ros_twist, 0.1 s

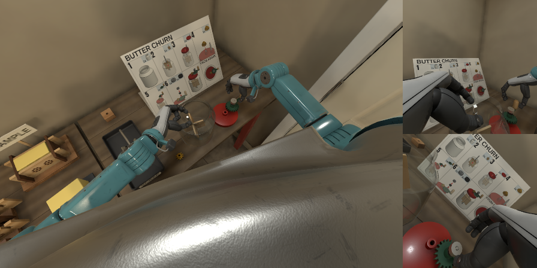R 458 -323 127, 0 0 -100, 95 32 0, 48, tips 15 15 125, 21 79 126, 4 79 126. L 375 -80 221, 9 -77 -63, -98 5 -21, 15, tips 15 -26 125, 16 -69 126, 7 -44 75. Base. Camera 80 -21 735, 39 -15 -91, -36 -93 0

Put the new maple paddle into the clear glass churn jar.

right_twist: {linear: {x: 0.000, y: 0.000, z: 0.000}, angular: {x: 0.00, y: 0.00, z: 0.00}}
right_gripper: {position: 0.049}
right_thumb: {thumb_x: 0.000, thumb_y: 0.000, thumb_z: 0.000}
right_index: {index_x: 0.000, index_y: 0.000, index_z: 0.000}
right_middle: {middle_x: 0.000, middle_y: 0.000, middle_z: 0.000}
left_twist: {linear: {x: 0.000, y: 0.000, z: 0.000}, angular: {x: 0.00, y: 0.00, z: 0.00}}
left_gripper: {position: 0.009}
left_thumb: {thumb_x: 0.001, thumb_y: -0.025, thumb_z: 0.000}
left_index: {index_x: 0.000, index_y: 0.024, index_z: 0.000}
left_middle: {middle_x: 0.000, middle_y: 0.000, middle_z: 0.000}
cmd_vel: {linear: {x: 0.000, y: 0.000}, angular: {z: 0.00}}
